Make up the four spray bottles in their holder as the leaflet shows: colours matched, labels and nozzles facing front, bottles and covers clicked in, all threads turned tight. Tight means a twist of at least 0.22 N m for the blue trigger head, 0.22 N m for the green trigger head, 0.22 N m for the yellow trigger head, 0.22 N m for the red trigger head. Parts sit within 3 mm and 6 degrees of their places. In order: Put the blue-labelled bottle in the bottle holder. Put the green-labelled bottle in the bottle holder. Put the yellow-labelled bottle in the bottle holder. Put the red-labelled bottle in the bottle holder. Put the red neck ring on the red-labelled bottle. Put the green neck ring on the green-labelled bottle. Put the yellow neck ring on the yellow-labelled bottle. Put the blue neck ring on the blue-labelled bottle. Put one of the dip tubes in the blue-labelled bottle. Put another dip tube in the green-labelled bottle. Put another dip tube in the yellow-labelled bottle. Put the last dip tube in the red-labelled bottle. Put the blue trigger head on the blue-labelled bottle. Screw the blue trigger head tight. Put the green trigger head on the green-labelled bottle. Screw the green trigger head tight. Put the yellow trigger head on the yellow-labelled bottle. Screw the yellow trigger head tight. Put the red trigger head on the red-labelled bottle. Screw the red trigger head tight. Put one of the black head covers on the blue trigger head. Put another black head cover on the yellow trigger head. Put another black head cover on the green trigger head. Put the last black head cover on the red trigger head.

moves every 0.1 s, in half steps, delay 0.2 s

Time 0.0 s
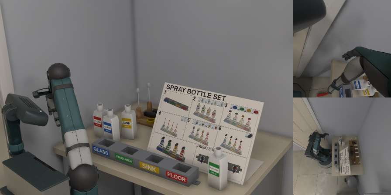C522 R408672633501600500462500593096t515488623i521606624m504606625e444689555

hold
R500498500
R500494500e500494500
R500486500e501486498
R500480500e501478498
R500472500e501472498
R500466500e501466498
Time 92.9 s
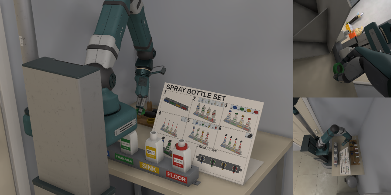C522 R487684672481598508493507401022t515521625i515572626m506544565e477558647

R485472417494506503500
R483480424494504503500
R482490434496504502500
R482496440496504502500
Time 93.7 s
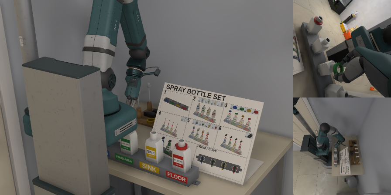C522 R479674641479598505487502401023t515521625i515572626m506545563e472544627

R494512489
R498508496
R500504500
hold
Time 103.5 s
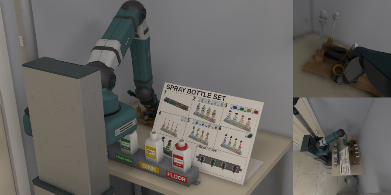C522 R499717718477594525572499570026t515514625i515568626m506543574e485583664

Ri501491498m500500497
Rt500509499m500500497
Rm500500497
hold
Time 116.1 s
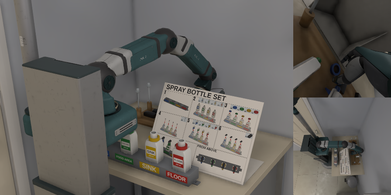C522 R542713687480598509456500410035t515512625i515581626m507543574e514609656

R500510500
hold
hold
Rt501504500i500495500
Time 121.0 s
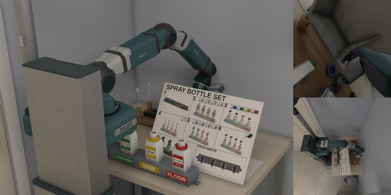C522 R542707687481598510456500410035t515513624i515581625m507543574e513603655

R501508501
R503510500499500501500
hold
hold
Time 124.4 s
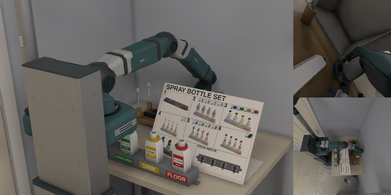C522 R542717687480598509456500410022t515522624i516573625m507544569e514612656

R499484499m500500497
R493464499500498500500t501507499i501495499m500500497
R469448498500494500500t500504500i500497500m500501498
R439442498500490500500t500503500m500501500
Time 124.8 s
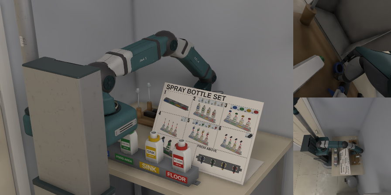C522 R542715687480598509456500410021t515522624i515574625m507544566e514611656

R405442502500482500500m500500502
R383446502500476500500t500504499i501495499
R371448506499472501500t500505499
R372450508499470501500t500506499i501494499
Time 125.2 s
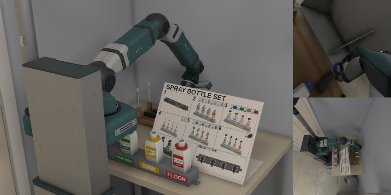C522 R527703687480598508465501406022t515522625i515574625m507544566e506594657

R373450510499468501500t500507499i500494499m500501499
R374450506499468501500t500508499i500493499m500501498
R382444488499468501500m500501497
R394442467499472501500i501492499
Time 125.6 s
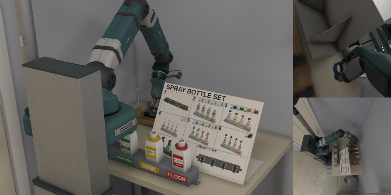C522 R499692690479598503487500401022t515522624i515574625m507544566e488578660

R410446444499476501500
R424452429499478501500
R432462423499480501500
R439470424499480501500
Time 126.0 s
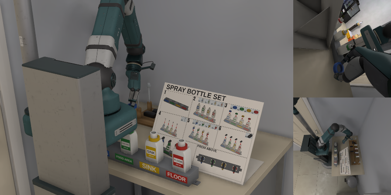C522 R477681682479598499506500400022t515523625i515574625m507545563e472564655

R445478430499482501500
R451484435499482501500
R457488443499482501500
R462494450499482501500
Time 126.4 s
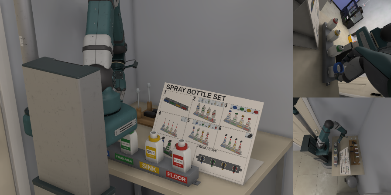C522 R463675666479598496519500402022t515523625i515574625m507545563e462553644

R468500459499484501500
R472504466499486501500
R481508477499490501500
R488512483500492500500i501493499
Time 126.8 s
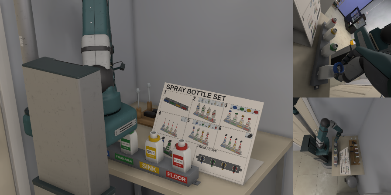C522 R455674656480598494532500405022t515523625i515574625m507545563e456548637

R494510492t500506499i501494500
R500508497t500504499i500497500m500500501
Rm500499503
Rt500503499i500496499
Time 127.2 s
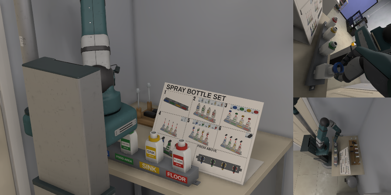C522 R452676653480598492536500407022t515523625i515574626m507545563e453548637

R500500500m500499503
hold
hold
hold
hold
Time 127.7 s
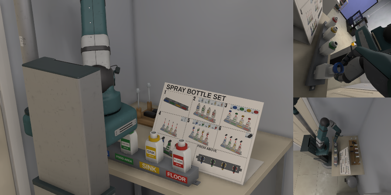C522 R452677653480598492536500407022t514522624i515574625m507544567e453549638

R500506500499502499500
R499514501
R500516503
R500514500
R501514499
R500516500
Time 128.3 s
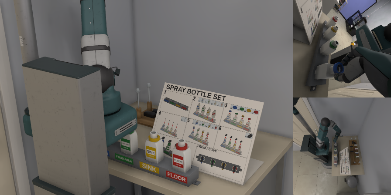C522 R452679654481598492535499406022t514522624i515574625m507544567e453550640

R500520500
R500524500
R499524499
R500520500
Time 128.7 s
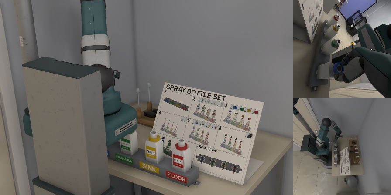C522 R452682654480598492535499406022t514522624i515574625m507544567e453552643

R500512500
R500508500
hold
hold
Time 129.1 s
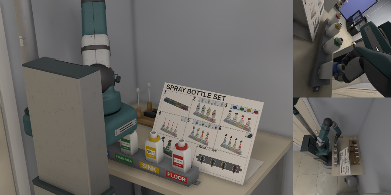C522 R452687654480598492535499406022t514522624i515574625m507544567e452555646

hold
Rt500502500i500498500
Rt499500500i500499500
Rt500498500i500502500
Rt500496500i500504500
Rt500495500i500505500
Rt500495500i500503500m500500501
Rt501496500m500500504
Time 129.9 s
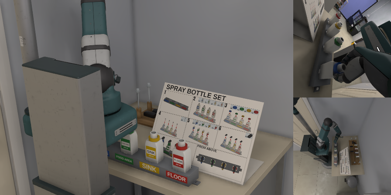C522 R452687654481598492535499406025t514520624i515576625m507544567e452555647

Rm500500505
R500498500t501497500i500502500m500500505
R500496500
R500486500t500498500i500502500
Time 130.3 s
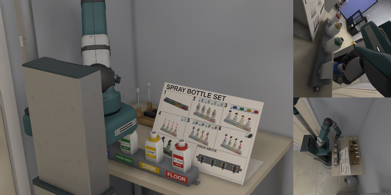C522 R452687654481598492535499406031t515515624i515579625m507544571e452555647

R501468499m500500501
R501450501503496506500t500513500i500488500
R504442507507488512500t500513500
R511446521515478525500i500488500
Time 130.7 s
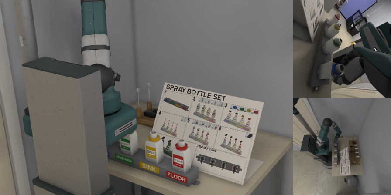C522 R452684654480598492535499406034t515513624i515581625m507544574e453553644

R523456540521466536500t501503499i501496499
R527470556527458539500t500502500i500498500
R529480566529452536500i500497500
R528486570531448532500t500505499i500494499m500500498
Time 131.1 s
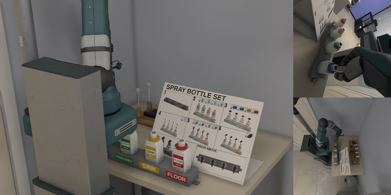C522 R454673658465594498548516414016t515525624i515568625m507543574e457545632

R525492570533444526500t500501500i500499500m499500500
R524494571535440522500i500502500
R524496571536436517500
R524496571536432512500m500500501
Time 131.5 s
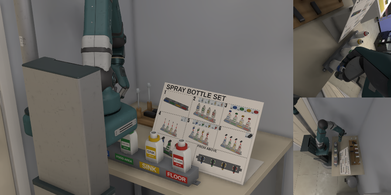C522 R460669671446584501566543438011t515527624i515564625m507543573e461544628

R522498570534432507500
R521498571534430502500
R521498571535428497500
R521500571534426493500
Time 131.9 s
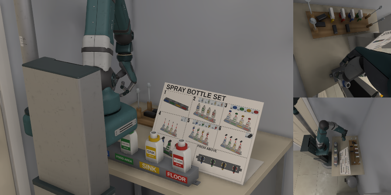C522 R466668687438578491579562493014t515527624i515567625m506543574e464545630

R522500570534426488500
R522502570532426483500
R522504570532426478500
R519504570532428475500
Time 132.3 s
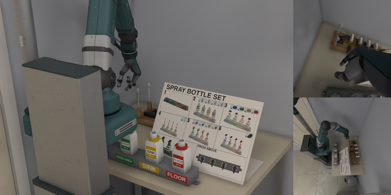C522 R471668701451584479570553548014t515527624i515567625m506543574e466547633

R521506569530430471500
R520510563527434468500
R519514559526440467500
R514516549524450468500
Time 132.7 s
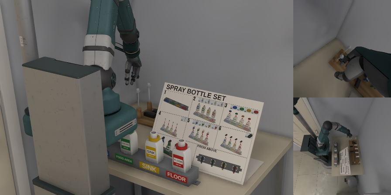C522 R477669716479595479541528587014t515527624i515567625m506543574e467549638

R513516539519458471500
R510516531516464474500
R506516522513472477500
R503514514509480484500
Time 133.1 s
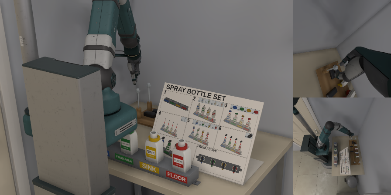C522 R482672727507599492508508599014t515527624i515567625m506543574e467553643

R502514507507488490500
R500510503504494496500
hold
hold
